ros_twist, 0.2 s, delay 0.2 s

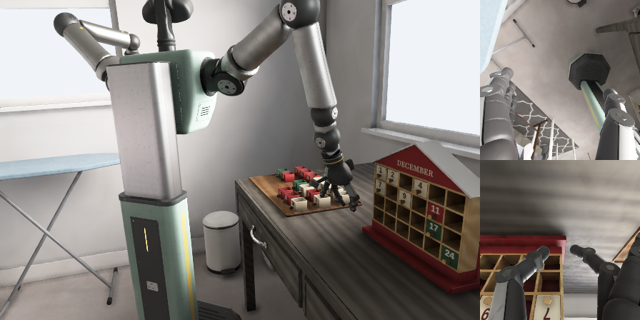R 56 -619 899, 21 -25 -95, 72 69 -2, 30, tips 0 -25 145, 23 103 129, 0 23 146, -23 102 129. L 359 430 1197, 0 0 -100, 0 -100 0, 126, tips 0 76 145, 23 -74 147, 0 -74 147, -23 -74 147. Base. Camera -964 -727 1303, 88 41 -24, 41 -91 -5

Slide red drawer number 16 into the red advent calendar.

right_twist: {linear: {x: 0.152, y: 0.181, z: -0.029}, angular: {x: 0.16, y: 0.15, z: -0.12}}
right_gripper: {position: 0.030}
right_thumb: {thumb_x: 0.000, thumb_y: 0.000, thumb_z: 0.000}
right_index: {index_x: 0.000, index_y: 0.000, index_z: 0.000}
right_middle: {middle_x: 0.000, middle_y: 0.000, middle_z: 0.000}
right_ring: {ring_x: 0.000, ring_y: 0.000, ring_z: 0.000}
left_twist: {linear: {x: 0.002, y: -0.001, z: 0.000}, angular: {x: 0.00, y: 0.00, z: 0.00}}
left_gripper: {position: 0.126}
left_thumb: {thumb_x: 0.000, thumb_y: 0.000, thumb_z: 0.000}
left_index: {index_x: 0.000, index_y: 0.000, index_z: 0.000}
left_middle: {middle_x: 0.000, middle_y: 0.000, middle_z: 0.000}
left_ring: {ring_x: 0.000, ring_y: 0.000, ring_z: 0.000}
cmd_vel: {linear: {x: 0.000, y: 0.000}, angular: {z: 0.00}}
